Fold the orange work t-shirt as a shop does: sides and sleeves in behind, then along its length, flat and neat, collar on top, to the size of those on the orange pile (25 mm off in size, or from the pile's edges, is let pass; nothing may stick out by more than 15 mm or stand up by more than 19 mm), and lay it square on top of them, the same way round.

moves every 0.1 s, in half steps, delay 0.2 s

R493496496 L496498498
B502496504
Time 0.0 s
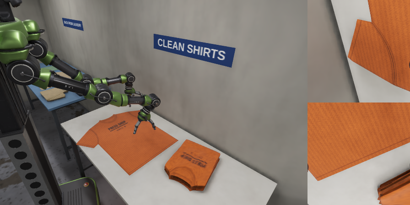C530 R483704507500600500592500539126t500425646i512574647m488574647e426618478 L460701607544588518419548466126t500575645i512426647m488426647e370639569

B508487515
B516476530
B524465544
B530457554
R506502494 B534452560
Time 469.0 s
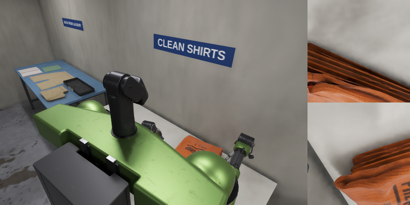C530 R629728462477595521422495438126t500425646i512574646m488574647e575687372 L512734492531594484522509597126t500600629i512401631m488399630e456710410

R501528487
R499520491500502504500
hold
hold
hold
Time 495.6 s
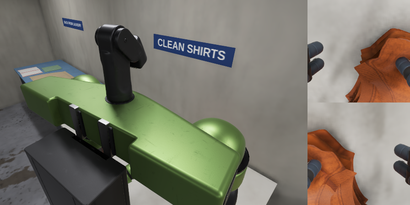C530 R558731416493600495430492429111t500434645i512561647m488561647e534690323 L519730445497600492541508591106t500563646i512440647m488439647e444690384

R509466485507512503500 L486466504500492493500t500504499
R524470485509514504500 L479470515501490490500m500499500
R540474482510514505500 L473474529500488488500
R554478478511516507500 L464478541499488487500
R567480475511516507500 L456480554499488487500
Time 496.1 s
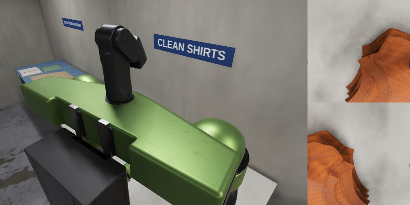C530 R560724413491600500425494434126t500425646i512574647m488574646e533690320 L517724446503600492536506593126t500575645i512426647m488426646e442690383

R574482475513516506500 L450482560499488487500
R578484475512516504500 L448486563499486487500
R580490476512516504500 L449490565499486487500
R577494476512514504500 L450492564499486487500
R572498479513514506500 L454496559500486486500
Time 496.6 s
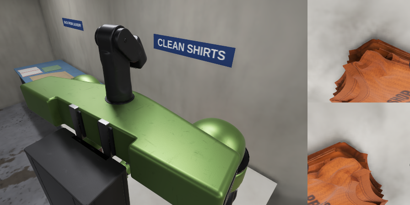C530 R574720409487599510419495442126t500425646i512574646m488574646e532690318 L508720457514599491528505596126t500575645i512426647m488426647e442690382

R568502481515514505500 L457502555500488486500
R567506482515514505500 L460508553500488486500
R565512483514514503500 L463512554500488486500
R565516483514514503500 L466516554500486486500
R563522484514514503500 L466522554500486486500
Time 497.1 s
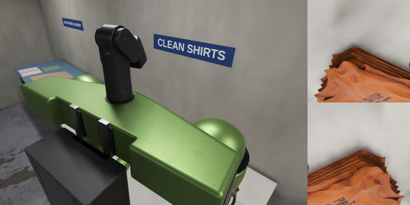C530 R589721405484597521413497450126t500425646i512574646m488574646e532690319 L500721469524597492520503598126t500575645i512426647m488426647e443690383

R563526487514514503500 L467526553500486486500
R561530488514512503500 L469530552502488485500
R556530488514512503500 L471530549503488486500
R550530490511510503500 L474530545503490489500
R541528491511508503500 L479526539501490490500
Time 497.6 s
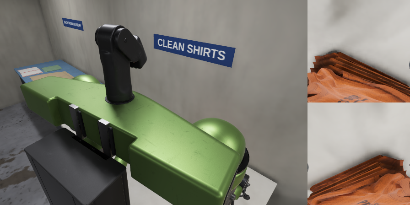C530 R601726403484594531409498458126t500425646i512574646m488574646e533690320 L494726480535593494511502599126t500575645i512426647m488426647e444690386

R533524493508506502500 L484524531502492492500
R527518495507506500500 L488518522501494494500
R518512496 L491514515502496496500
R511506495
L498504504501498497500
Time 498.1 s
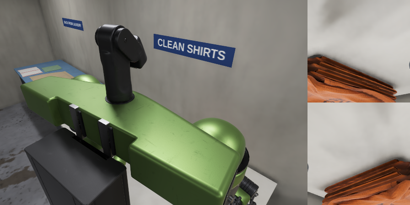C530 R609731402484591538407499463126t500425646i512574646m488574646e535690321 L490731488541591497506501600126t500575645i512426647m488426647e445690389

hold
R500500500 L499500498
hold
hold
hold
L499498498
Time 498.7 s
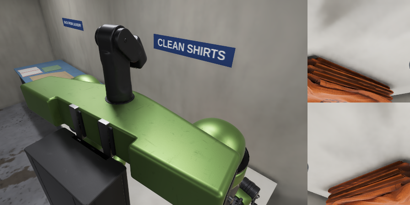C530 R611732402484591539407500463126t500425646i512574646m488574646e535690321 L490732489542591498504500600126t500575645i512426647m488426647e445690389

R499498498500502500500
R499498503500504500500 L503498501501498502500
R500500507498508501500 L507500503499494503500
R502502515498512501500 L510502505499488503500
R505502523496518500500 L515504509498480504500
R509502530496524500500 L522504512499474506500
R509502537493530500500 L528506515497470507500
